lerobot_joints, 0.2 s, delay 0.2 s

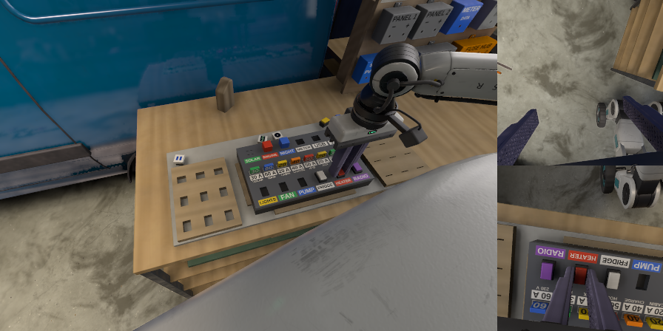R joints 68 90 -79 129 -97 82 52, 312 -380 59, 0 -1 -100, 21 98 -1, 19. L joints 121 79 -92 111 -73 114 -133, 350 400 276, 0 0 -100, 20 -98 0, 128. Torso joints 285. Base. Head -28 53. Camera 135 -35 504, 53 -28 -80, -47 -88 0
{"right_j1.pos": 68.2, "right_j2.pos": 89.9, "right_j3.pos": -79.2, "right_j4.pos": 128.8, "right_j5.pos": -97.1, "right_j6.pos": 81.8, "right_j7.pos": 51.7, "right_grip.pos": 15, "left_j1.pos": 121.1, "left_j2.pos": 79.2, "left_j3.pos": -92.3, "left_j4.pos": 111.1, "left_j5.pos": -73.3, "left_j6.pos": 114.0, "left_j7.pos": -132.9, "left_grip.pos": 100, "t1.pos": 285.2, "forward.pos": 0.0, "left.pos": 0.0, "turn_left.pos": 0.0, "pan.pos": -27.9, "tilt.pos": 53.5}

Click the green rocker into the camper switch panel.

{"right_j1.pos": 68.5, "right_j2.pos": 90.0, "right_j3.pos": -78.9, "right_j4.pos": 128.9, "right_j5.pos": -96.8, "right_j6.pos": 82.2, "right_j7.pos": 51.6, "right_grip.pos": 25, "left_j1.pos": 121.0, "left_j2.pos": 79.2, "left_j3.pos": -92.4, "left_j4.pos": 111.1, "left_j5.pos": -73.4, "left_j6.pos": 113.9, "left_j7.pos": -132.9, "left_grip.pos": 100, "t1.pos": 285.4, "forward.pos": 0.0, "left.pos": 0.0, "turn_left.pos": 0.0, "pan.pos": -28.0, "tilt.pos": 53.5}
